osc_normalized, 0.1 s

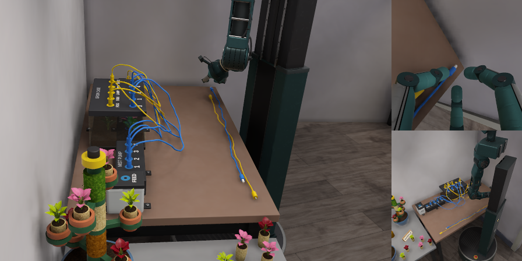R -35 -335 868, -22 -77 -59, -93 -3 37, 27, tips 0 -22 152, 19 11 152, -19 11 152. Base. Camera 954 1228 1529, -46 -77 -45, -88 47 8

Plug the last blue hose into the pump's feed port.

[-0.015, -0.009, -0.029, -0.003, 0.008, -0.004, 0.63, 0.000, 0.000, 0.000, 0.000, 0.000, 0.000, 0.000, 0.000, 0.000, 0.000, 0.000, 0.000]
